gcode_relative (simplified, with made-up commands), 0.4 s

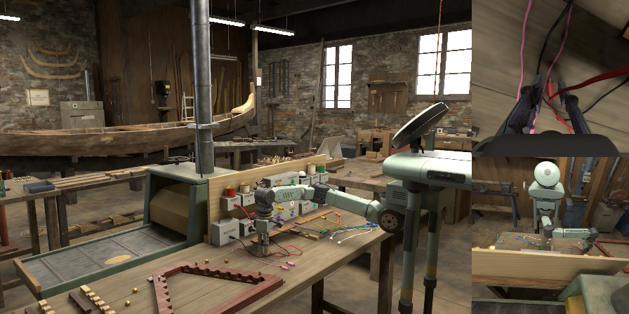R 622 408 33, 1 -1 -100, 37 -93 1, 28. Base. Camera -392 1554 698, 71 -68 -16, -70 -72 -2

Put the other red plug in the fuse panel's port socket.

G91 G1 X0.1 Y-0.1 Z-6.8
